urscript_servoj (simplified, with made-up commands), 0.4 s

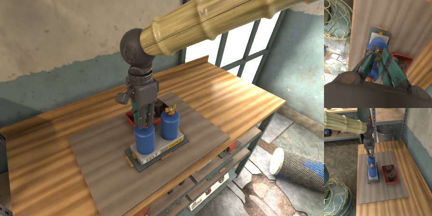R joints 151 -4 41 96 -17 -60 121, 644 180 195, -1 0 -100, 96 27 -1, 15. Torso joints 470. Camera 246 272 593, 71 -27 -65, -35 -94 1
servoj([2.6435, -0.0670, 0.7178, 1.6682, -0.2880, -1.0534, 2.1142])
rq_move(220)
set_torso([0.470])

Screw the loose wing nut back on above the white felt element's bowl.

servoj([2.5976, -0.0182, 0.7828, 1.6637, -0.3865, -1.0849, 1.8656])
rq_move(133)
